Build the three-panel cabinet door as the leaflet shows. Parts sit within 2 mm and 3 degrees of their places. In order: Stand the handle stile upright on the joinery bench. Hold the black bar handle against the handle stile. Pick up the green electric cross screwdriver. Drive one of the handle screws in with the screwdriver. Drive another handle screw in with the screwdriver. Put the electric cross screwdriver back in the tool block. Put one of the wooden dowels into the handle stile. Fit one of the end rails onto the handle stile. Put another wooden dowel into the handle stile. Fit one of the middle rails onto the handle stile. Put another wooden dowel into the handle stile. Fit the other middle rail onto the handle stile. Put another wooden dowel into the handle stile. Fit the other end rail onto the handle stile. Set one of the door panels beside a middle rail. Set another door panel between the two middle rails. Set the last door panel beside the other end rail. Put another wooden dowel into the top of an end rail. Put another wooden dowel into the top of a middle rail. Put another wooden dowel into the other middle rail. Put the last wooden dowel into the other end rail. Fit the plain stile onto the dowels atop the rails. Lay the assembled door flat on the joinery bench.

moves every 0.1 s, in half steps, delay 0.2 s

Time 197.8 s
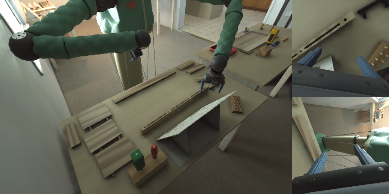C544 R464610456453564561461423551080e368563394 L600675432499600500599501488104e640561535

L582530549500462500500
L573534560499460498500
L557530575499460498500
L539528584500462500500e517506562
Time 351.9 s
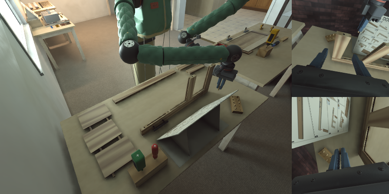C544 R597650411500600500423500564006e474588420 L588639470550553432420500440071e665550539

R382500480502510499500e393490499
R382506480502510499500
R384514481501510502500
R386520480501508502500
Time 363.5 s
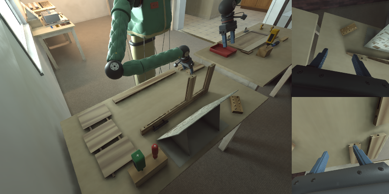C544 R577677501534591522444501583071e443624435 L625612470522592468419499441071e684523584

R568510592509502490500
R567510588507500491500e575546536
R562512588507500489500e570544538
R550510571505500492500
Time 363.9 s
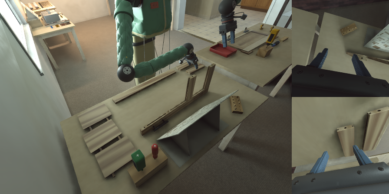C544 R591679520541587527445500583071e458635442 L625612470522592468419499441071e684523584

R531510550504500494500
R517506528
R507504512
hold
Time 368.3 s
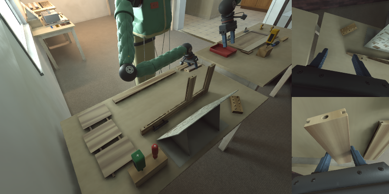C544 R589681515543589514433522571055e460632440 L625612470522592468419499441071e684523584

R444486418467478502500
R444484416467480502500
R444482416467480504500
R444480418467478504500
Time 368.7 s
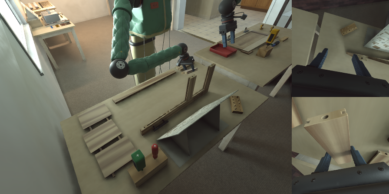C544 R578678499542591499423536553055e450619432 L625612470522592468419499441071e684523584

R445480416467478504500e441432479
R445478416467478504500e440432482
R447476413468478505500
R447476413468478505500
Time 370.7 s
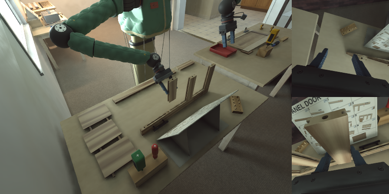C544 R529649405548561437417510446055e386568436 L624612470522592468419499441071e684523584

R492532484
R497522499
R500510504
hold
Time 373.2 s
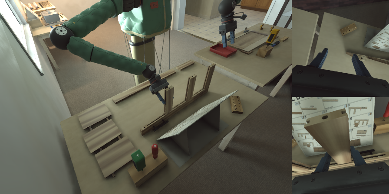C544 R524660397551554433420500440055e385572437 L624612470522592468419499441071e684522584

R501506502
hold
hold
hold
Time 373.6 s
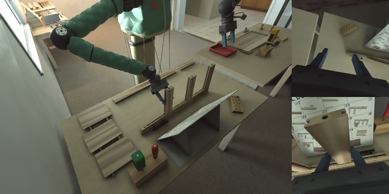C544 R524660397551554433420500440055e385572437 L624612470522592468419499441071e684522584

R500508504
R500512504
R501518504
R501524504
R501528504
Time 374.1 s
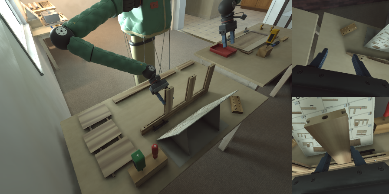C544 R524660397551554433420500440055e385572437 L624612470522592468419499441071e684522584

R500530504
R500530504
R500530504
hold
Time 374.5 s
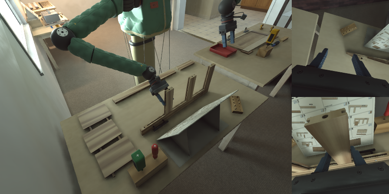C544 R524662397551553432420500440055e386573437 L624612470522592468419499441071e684523584

hold
R500526504
R500522504
R500516504
R500510506
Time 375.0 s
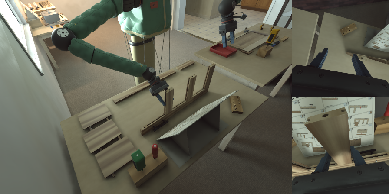C544 R524662397551552432420500440055e386574437 L625612470522592468419499441071e684523584

R498506507
R498502507
hold
hold
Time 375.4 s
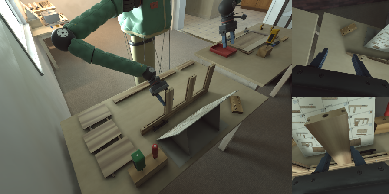C544 R524662397551553432420500440055e386574437 L625612470522592468419499441071e684523584

R500498504500500500500
hold
hold
hold
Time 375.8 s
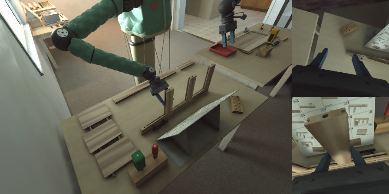C544 R524662397551553432420500440055e385574437 L624612470522592468419499441071e684522584

R501500502500500500516
hold
hold
hold
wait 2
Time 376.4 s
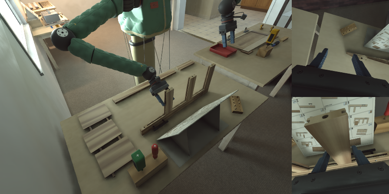C544 R524662397551553432420500440071e386573437 L624612470522592468419499441071e684522584

R498498507
R494494513
R487488522501500502500
R478480532
R470472539500500500500
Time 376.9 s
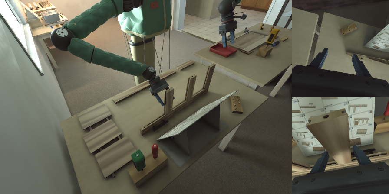C544 R524662398551553432420500440071e385573438 L624612470522592468419499441071e684522584

R468468542
R474470539499500498500
R481478530
R487488517
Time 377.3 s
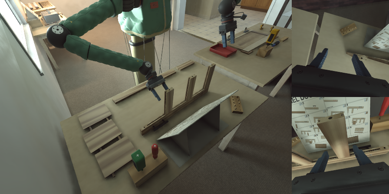C544 R518656405551554433420500440071e378571442 L624612470522592468419499441071e684522584

R495496508
hold
hold
R511496513500502500460
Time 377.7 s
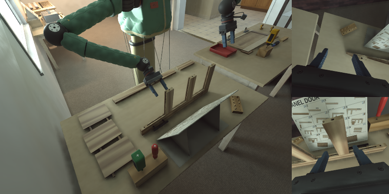C544 R515653409551553433420501440071e374569444 L624612470522592468419499441071e684522584

R524488523504504499460
R544474537508508497460
R556458541511512496468e552500462
R567442537515514494500
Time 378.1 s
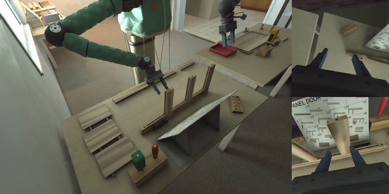C544 R518651412550554432419502442043e376570443 L624612470522592468419499441071e684522584

R572426529517516494500
R572422520518516496500
R573418513518516496500
R576420508518516496500
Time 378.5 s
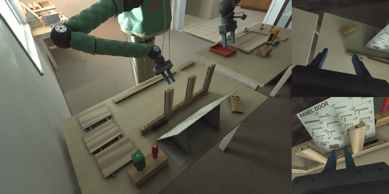C544 R532639418545560434413511451022e387569435 L624612470522592468419499441071e684523584

R579428507518516496500
R588440508518516496500e604476453
R597452509520516497500e617482454
R603476509521518499500e625494458
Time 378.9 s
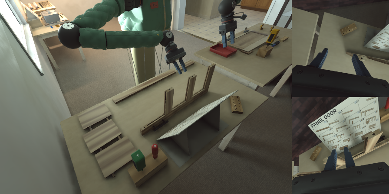C544 R548623420540567437409520463022e403566427 L624612470522592468419499441071e684522584

R602498511521518499500
R602522511520518497500
R597540509521518499500
R592556507522518501500
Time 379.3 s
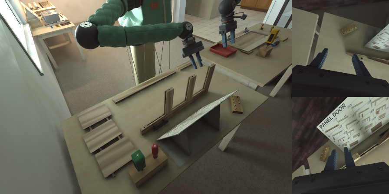C544 R569619421533575443406525479022e428564418 L625612470522592468419499441071e684522584

R589562505522518501500
R584572503523520500500
R584576501523520500500e598542506
R580580498523520500500
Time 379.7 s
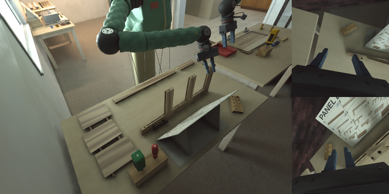C544 R588631422526584452404527495022e451572416 L625612470522592468419499441071e684522584

R577578495524520502500
R574582492525520504500
R575582489525520504500
R572582486525522506500
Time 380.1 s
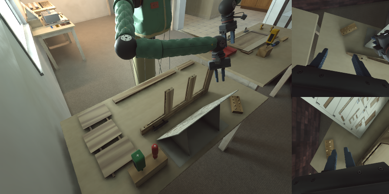C544 R605647421518592464404525515022e470581418 L625612470522592468419499441071e684522584

R571582484525522506500
R570580483526522507500
R568578481524522508500
R567574479524522508500
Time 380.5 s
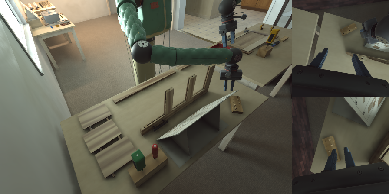C544 R621664418510597480407516533022e489591424 L625612470522592468419499441071e684522584

R560570478522520509500e606530555
R545552483517514506500
R529532487511508502500
R511514494504504500500
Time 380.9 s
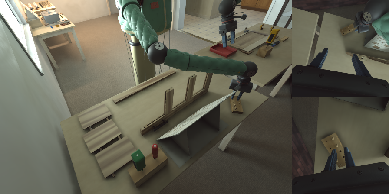C544 R634679414501600497413502548022e509599434 L625612471522592468419499441071e684522584

R501504497
hold
hold
hold
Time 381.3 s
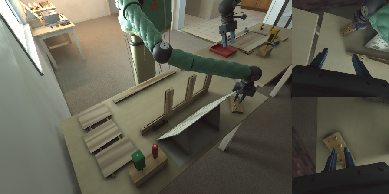C544 R637682412500600500414500551022e516601438 L625612471522592468419499441071e684522584

hold
R496500500
R495500498
hold
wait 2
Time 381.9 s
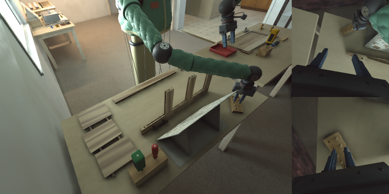C544 R637682412500600500414500551022e516601438 L625612471522592468419499441071e684522584

R496506501
R496512501
R496522501
R496530501
R496536501
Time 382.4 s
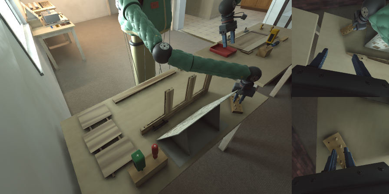C544 R637683412500600500414500551022e516602438 L625612471522592468419499441071e684522584

R497532499
R498526501
R496518501
hold
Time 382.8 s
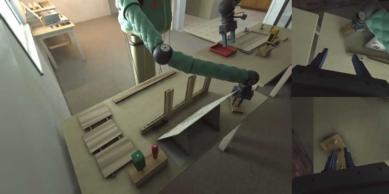C544 R637690412500600500414500551022e517605440 L625612471522592468419499441071e684522584

hold
hold
R498500501500500500478 L491504510504504499500
L487508522507508495500
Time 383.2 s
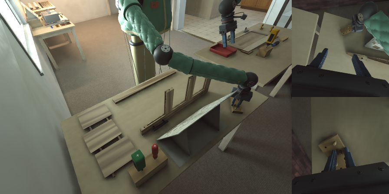C544 R637692412500600500414500551022e517606441 L625612471522592468419499441071e684522584

L476516539512514491500
R496498501 L467524550517522489500
R496490501 L465532560521526488500
R496478501 L462538565521528488500e490494478
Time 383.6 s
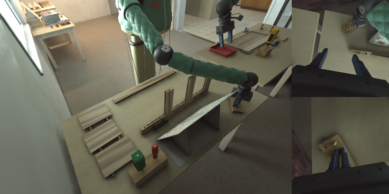C544 R637692412500600500414500551006e518606441 L622615476523593472415505447071e683522584

R489462510500502500500 L463540563521528488500
R479448523e472478476 L463544563521528488500
R461438540502504499500e451476465 L462548563524530489500
R448434549502506499500 L463548563524528489500
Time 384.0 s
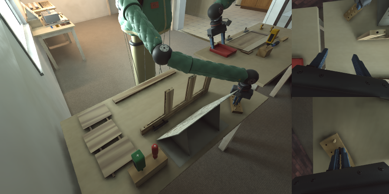C544 R635687414500600500414500551006e516604439 L615622489527594481408519467071e682520581

R433430548502508499500 L465548560524528491500
R421432535502508499500 L466548559524528491500
R410434516500508500500 L466552559525530493500
R407438496500506500500 L465552560525530493500
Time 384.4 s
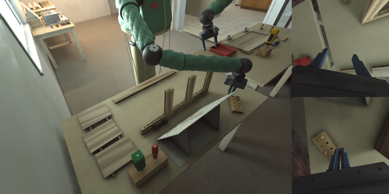C544 R625673423501600500416501555006e502600431 L608632501531595490405530490071e680521574

R408446476503506501500e415472472 L468550557524528495500
R406452460503508501500 L468552557524528495500e496556465
R405460445503508501500 L468554559526528495500e498566467
R407470438500506500500 L470556558526528497500
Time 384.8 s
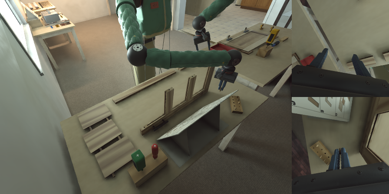C544 R606661421501600500419501559006e483595424 L602642513534594500407533516071e677525565

R410478435500506500500 L470554556525528497500e487550460
R410482429500508500500 L468556557525528497500e493574469
R410486429500508500500 L468556559527528498500e491576469
R412492428500506500500 L470556556528528500500
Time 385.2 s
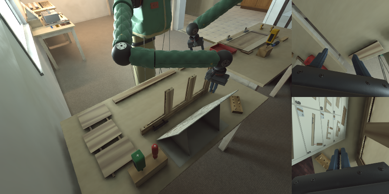C544 R587655408501600501422500563006e464590420 L595654525538592510414531540071e676537557

R410496429500506500500 L471556555526528501500e480558463
R408500430501508502500 L471558555526526501500e489584481
R410504435500508500500 L471556553526526501500e486582480
R409508438498508501500 L473558555527526503500e477570472
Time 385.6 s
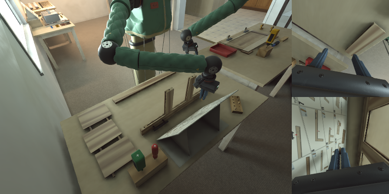C544 R569653392501600501425500567006e447587419 L589665536541589519424521562071e672551550

R405510439498506501500 L473554548527524503500
R399514441500506500500 L475554548525522504500
R398518448500508500500e437494513 L481540535518518502500
R397520457500508500500e437488513 L490526525511512502500
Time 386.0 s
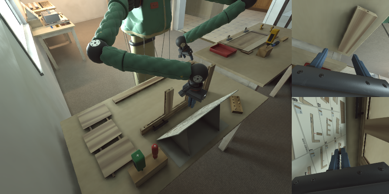C544 R550655379501600500429500570006e433585421 L584676546543585529436507577071e668566544

R396524466500508500500 L496514512
R394528473501506502500 L498506507
R395530481499506503500
R394530490498506501500
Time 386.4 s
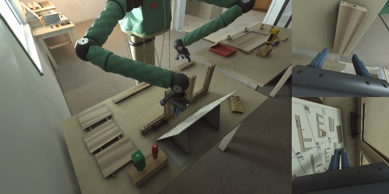C544 R528659370501600501433500574006e418583424 L582681550545584531442500582071e664571540

R391532500500508500500
R391532506500508500500
R395534511500506500500e433486531
R406532511498506501500
